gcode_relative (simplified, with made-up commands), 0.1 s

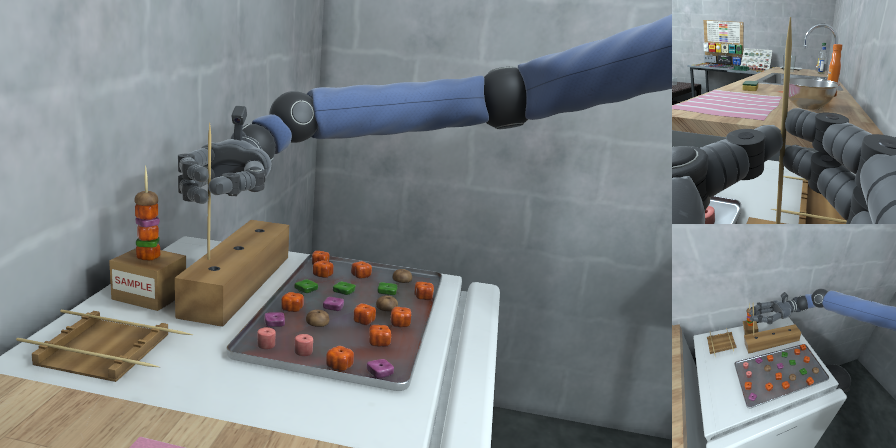R 872 -141 184, -1 100 0, 100 1 0, 0, tips 0 -12 176, 15 9 178, -15 10 178. Base. Camera 625 708 419, 8 -95 -31, -99 -11 6

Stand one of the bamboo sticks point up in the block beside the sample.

G91 G1 X-1.1 Y-1.3 Z-1.4
